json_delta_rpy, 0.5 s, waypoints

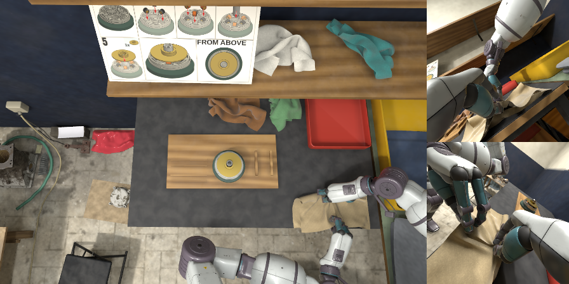R 638 -45 20, -1 0 -100, -23 97 1, 0, tips 23 52 151, 30 70 154, 6 67 152. L 544 -68 45, 71 -5 -71, -70 5 -71, 0, tips 21 -49 154, 32 -63 155, 6 -61 154. Base. Camera 458 383 1209, 25 5 -97, 19 -98 0

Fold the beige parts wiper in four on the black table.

{"right": {"position": {"x": 1.0, "y": 0.1, "z": 19.8}, "rotation": {"roll": 0.0, "pitch": -0.1, "yaw": 0.0}, "thumb": {"thumb_x": 0.8, "thumb_y": 14.7, "thumb_z": -4.9}, "index": {"index_x": -0.9, "index_y": -12.2, "index_z": -4.1}, "middle": {"middle_x": 0.1, "middle_y": -1.9, "middle_z": -0.8}}, "left": {"position": {"x": 0.1, "y": 0.1, "z": 14.3}, "thumb": {"thumb_x": 2.8, "thumb_y": -25.1, "thumb_z": -9.5}, "index": {"index_x": -3.3, "index_y": 17.1, "index_z": -6.9}, "middle": {"middle_x": 0.7, "middle_y": 7.3, "middle_z": -3.7}}, "base": {"forward": -0.2, "left": 0.0, "turn_left": 0.0}}
